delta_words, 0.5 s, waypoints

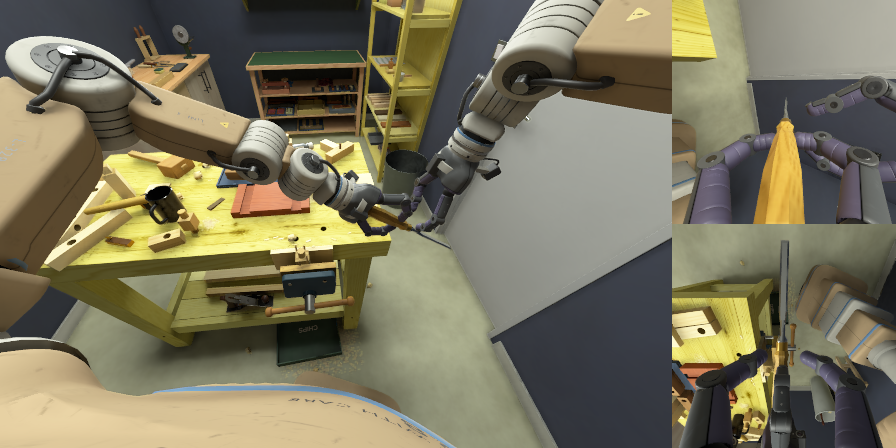R 168 332 321, -24 97 -1, 5 0 -100, 37, tips 0 -27 146, 0 27 147. L 136 360 321, 82 58 5, 57 -82 3, 13, tips 0 16 129, 0 -14 130. Base. Head 15 48. Camera 1452, 0 75 67, 100 0 0

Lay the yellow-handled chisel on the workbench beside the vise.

R left 11 down 33 tipright 1 close 11t500505500i500495500 L left 1 close 13t500485492i500523485 B500500500
